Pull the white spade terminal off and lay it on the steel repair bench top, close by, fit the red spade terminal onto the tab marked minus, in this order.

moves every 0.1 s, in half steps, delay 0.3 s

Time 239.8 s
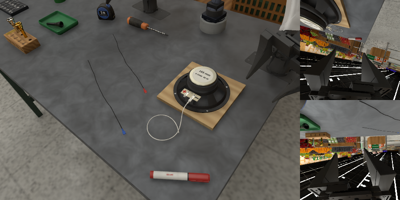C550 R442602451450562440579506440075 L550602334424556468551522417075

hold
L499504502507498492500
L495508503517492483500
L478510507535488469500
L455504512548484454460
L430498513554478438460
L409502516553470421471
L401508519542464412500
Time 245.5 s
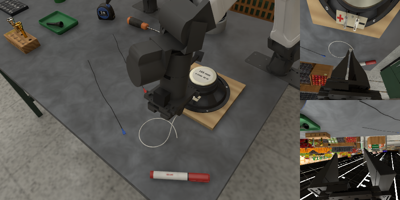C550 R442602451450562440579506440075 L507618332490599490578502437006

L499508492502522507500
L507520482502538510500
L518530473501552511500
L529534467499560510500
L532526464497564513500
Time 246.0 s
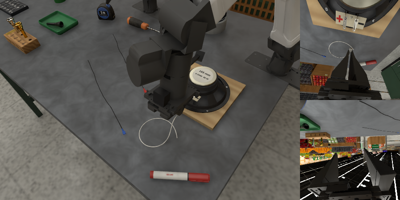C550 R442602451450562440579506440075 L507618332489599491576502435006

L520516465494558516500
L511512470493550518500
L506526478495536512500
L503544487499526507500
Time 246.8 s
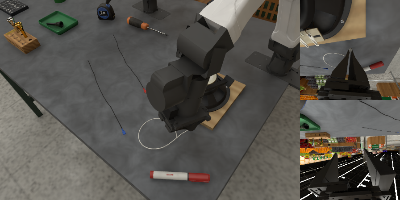C550 R442602451450562440579506440075 L515628326483599497544505410006

hold
L503526503504502498514
hold
hold
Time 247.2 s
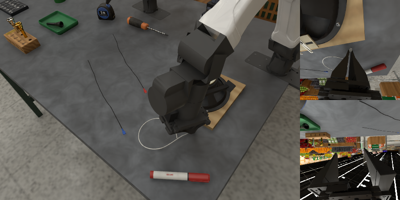C550 R442602451450562440579506440075 L515631326483599498542505409006

hold
hold
hold
hold
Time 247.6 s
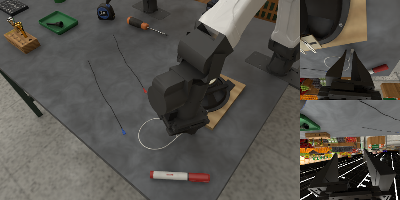C550 R442602451450562440579506440075 L514631327482598499542507409020

hold
hold
hold
L507524495500502497503
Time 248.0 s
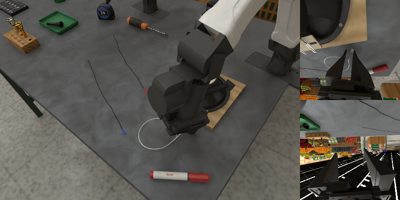C550 R442602451450562440579506440075 L514631327482598499542507409020

L511500502502504494503
L515474508502510491500
L505444518502524494500
L488420532501540496500
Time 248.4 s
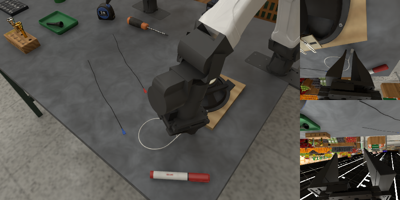C550 R442602451450562440579506440075 L514631327482598500542508409023

L458418548500564503500
L434430570499586507500
L427450587502600507500
L429468597503608505500
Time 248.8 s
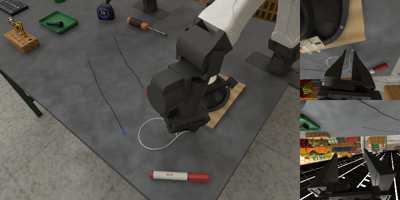C550 R442602451450562440579506440075 L515627329485599503536508407023

L431488597506610502500
L436508595506612500500
L438526592507612498500
L441536592507612498500
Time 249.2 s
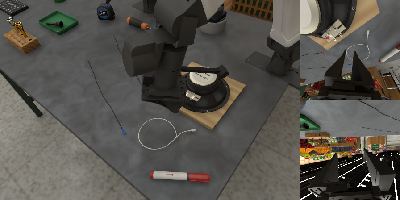C550 R442602451450562440579506440075 L502617341482598508489506401023

L442536585506606500500
L443536578506600502500
L443536565503588505500
L447536552502574507500
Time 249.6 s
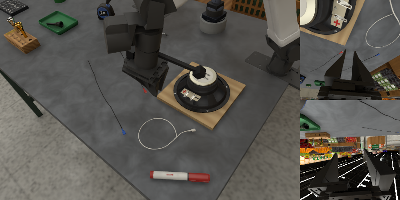C550 R442602451450562440579506440075 L493619353487598516447507415023

L457536537502558507500
L469536526502544504500
L478530516503530503500
hold
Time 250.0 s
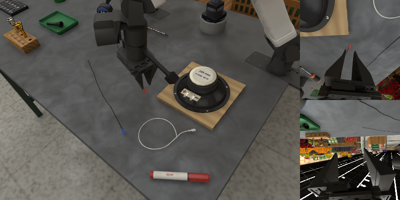C550 R442602451450562440579506440075 L484624364493597521415505448023

hold
hold
L504508493495502496492
L520512483489500491500
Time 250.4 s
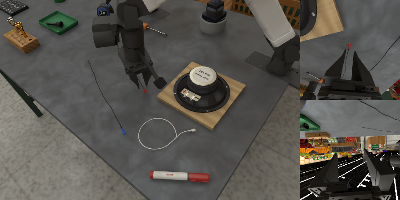C550 R442602451450562440579506440075 L483627366496597522408506460023

L521514479488498492500
L518518479488498492500
L515520486
L508518491
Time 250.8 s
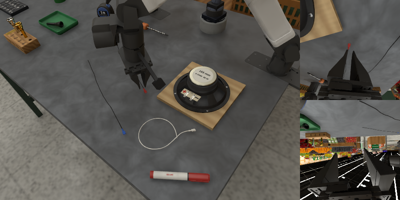C550 R442602451450562440579506440075 L483627365496598521408505461015

L505518494
L505522497
L505520497
hold
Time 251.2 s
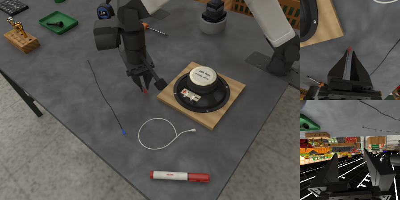C550 R442602451450562440579506440075 L485628364498598518408506460015

hold
hold
L503506497498500499493
L501500498500500500500
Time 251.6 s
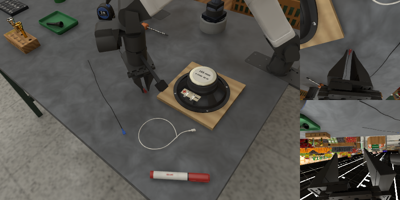C550 R442602451450562440579506440075 L485629364499598517408506460015

hold
L501500498500500500497
hold
hold
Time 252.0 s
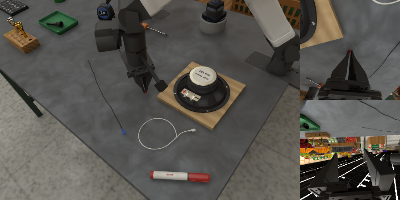C550 R442602451450562440579506440075 L485629364498598517408505460006

hold
hold
L501500498500500500518
hold
hold
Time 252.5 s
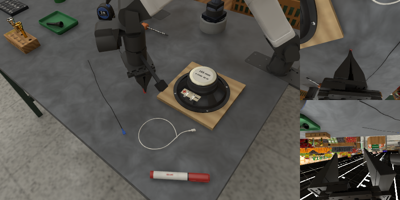C550 R442602451450562440579506440075 L485629363498598518408506460000

hold
L499504502
L496510505503500503500
L495516506505500504500
L498522506
L500524506
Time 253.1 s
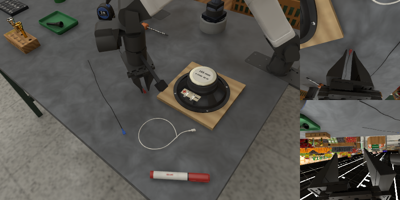C550 R442602451450562440579506440075 L485629364498598518408506460018

hold
hold
L502510501502500501492
L500502500500500500500
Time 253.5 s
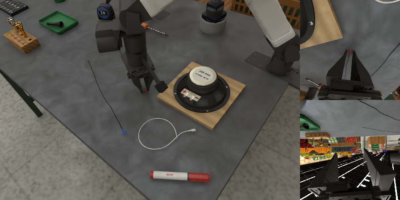C550 R442602451450562440579506440075 L485630364497598518408505460018

L500500500500500500492
L494500498499500502496
hold
hold
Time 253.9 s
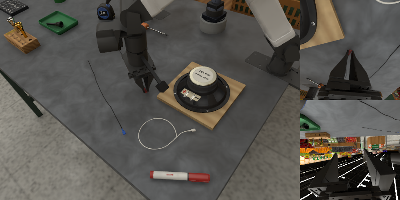C550 R442602451450562440579506440075 L485630364498598518408505460010

L493500496500500503497
hold
hold
L501484498498496499500
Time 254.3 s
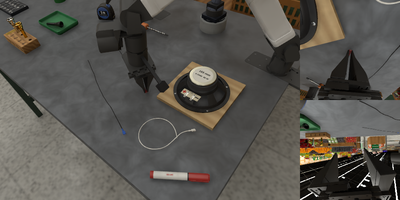C550 R442602451450562440579506440075 L485630364498598518409506460007

L508466499498488496500
L511444494498474496500
L510428482497456497500
L512430468496436499500
L518440452494418500500
L527450439494406500500
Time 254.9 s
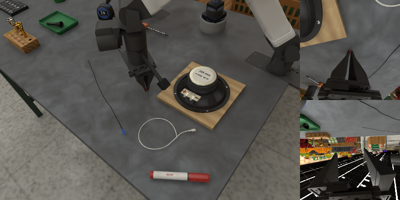C550 R442602451450562440579506440075 L486627364499598518412507454007

L531456434492398501500
L531462437492396501500
L534468442492396501500
L535476448494396500500
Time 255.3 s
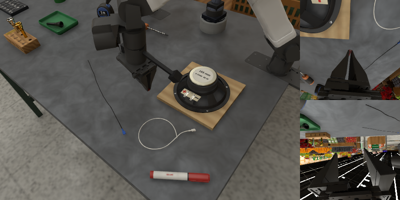C550 R442602451450562440579506440075 L488623358495599516430508429007

L535480448493396502500
L535482451493394502500
L534482452492394503500
L537484455492394503500
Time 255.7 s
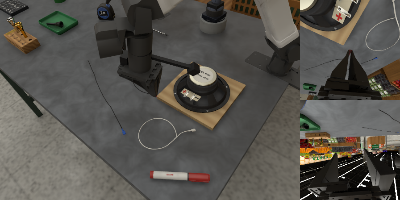C550 R442602451450562440579506440075 L494620349491599510475507403007

L538484456490394505500
L538486459490396505500
L536486459490400505500
L531484461492408506500
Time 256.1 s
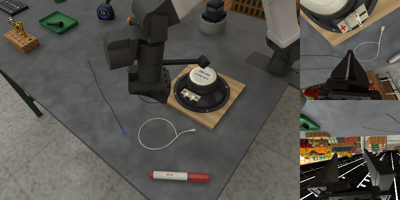C550 R442602451450562440579506440075 L500620343490599503516505401007

L526484464491418508500
L524482473491432508500
L522482484492446509500
L517482502
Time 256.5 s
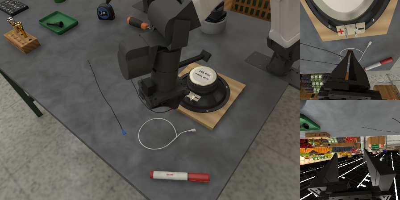C550 R442602451450562440579506440075 L506619337490599496560502420007

L515486516
L516488524
L514490523
L510490519
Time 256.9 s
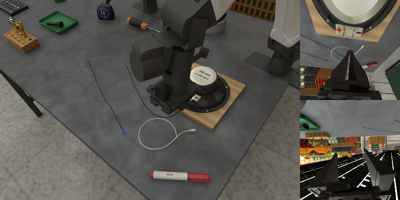C550 R442602451450562440579506440075 L510618336490599492574502433007

hold
hold
L496492499495498503500
hold
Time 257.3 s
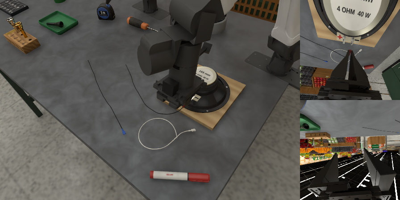C550 R442602451450562440579506440075 L512618340490599492576502435007

L498492499
L500494500
L505502504502500501500
L509510511505500497500
L511514512508500497500
L511514512
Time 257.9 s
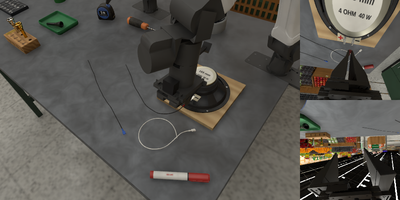C550 R442602451450562440579506440075 L512618340490599492577502436007

hold
hold
hold
hold
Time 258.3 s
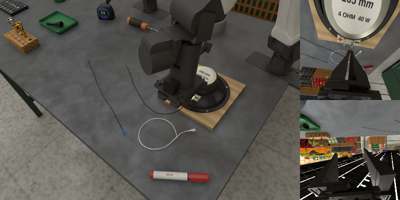C550 R442602451450562440579506440075 L513619341491599493577503436007

L505502507504500498500
L506500508
L508498509505500497500
L509498511
L512498513508500494500
L515496516508500494500
L514496515508500494500
hold
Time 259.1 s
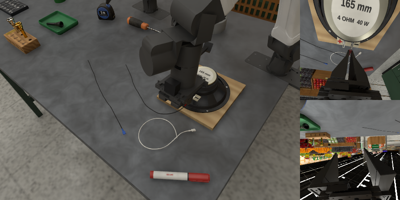C550 R442602451450562440579506440075 L514619341492600494577503436007

L512498511
hold
L520498517509500492500
L558500556521504476500
L606502601537506455500
L651494637551506436500
L690482671565506419500
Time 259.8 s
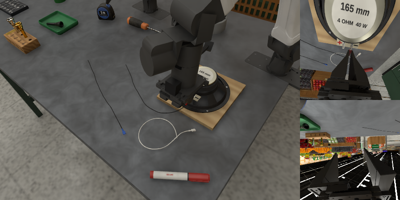C550 R442602451450562440579506440075 L515619342493600496577503436007

L725466699580506400500
L749452720591504386500
L750446721595502382500
hold
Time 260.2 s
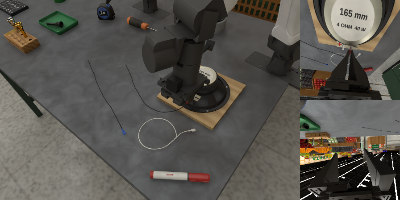C550 R442602451450562440579506440075 L517619344493600494576501435007

L743442717
hold
L746442717
L759440726598502379500
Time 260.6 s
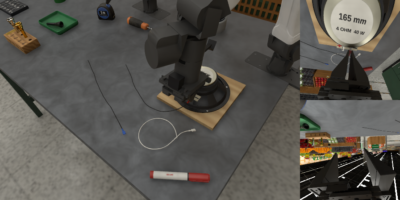C550 R442602451450562440579506440075 L518619345494600493575500434007

L773440735601502376500
L776438738
R500500500 L500500500500500500500
hold
hold
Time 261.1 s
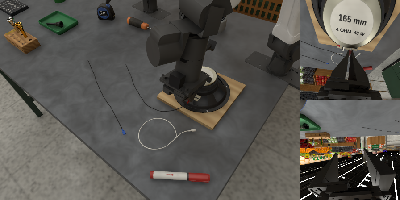C550 R442602451450562440579506440075 L518620345492599490575500434007

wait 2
L516504506508500491500
L516502506511498488500
hold
L511502502509498489500
L490496484500498500500
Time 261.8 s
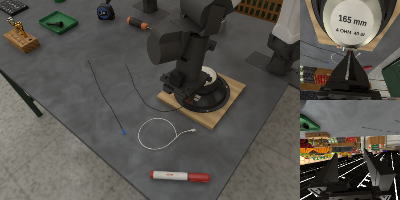C550 R442602451450562440579506440075 L516619343488599488576501435007

L469488462491496511500
L465488458488496514500
L465488458
hold
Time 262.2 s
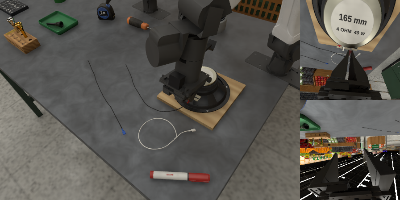C550 R442602451450562440579506440075 L516619343490599490576502435007

hold
L492496482496500502500
L511502502504502493511
L516502506505502491500
L516504509
L515504508
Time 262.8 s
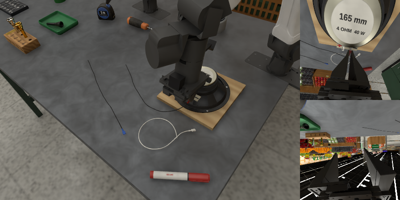C550 R442602451450562440579506440075 L516619343490599491577502436007

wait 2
L513502506
L513492506
L512478505504500493522
L509456502
L504438501
L498430496501500498500
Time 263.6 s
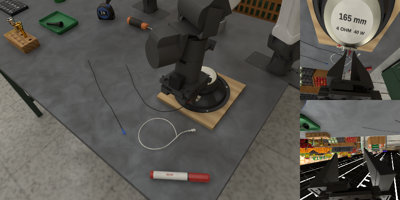C550 R442602451450562440579506440075 L516618343491599491576502435028

L498432496500500500500
L503444497
L506454500500502497500
hold
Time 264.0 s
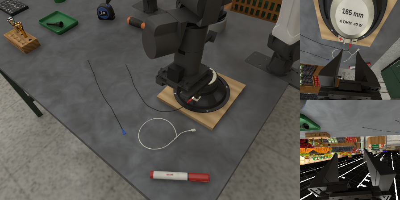C550 R442602451450562440579506440075 L515610342490599491577502436040

L507480501
hold
hold
hold
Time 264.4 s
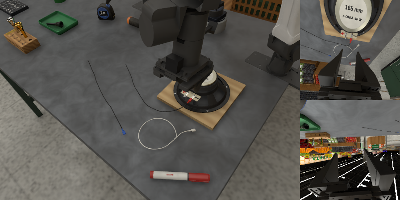C550 R442602451450562440579506440075 L515605342490599491576501436040

hold
L500490497499500502500
hold
hold
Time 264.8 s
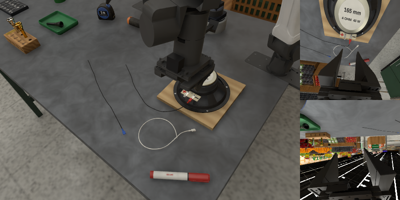C550 R442602451450562440579506440075 L516605343492599491576501435040

hold
hold
hold
hold
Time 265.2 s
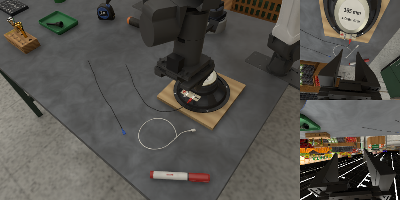C550 R442602451450562440579506440075 L516605343492599492576501436040

hold
hold
hold
hold
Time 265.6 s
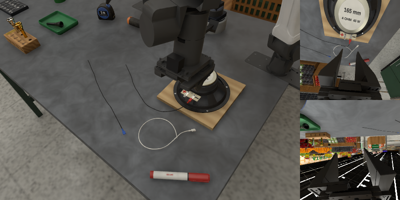C550 R442602451450562440579506440075 L516605343492599492576501436040

done
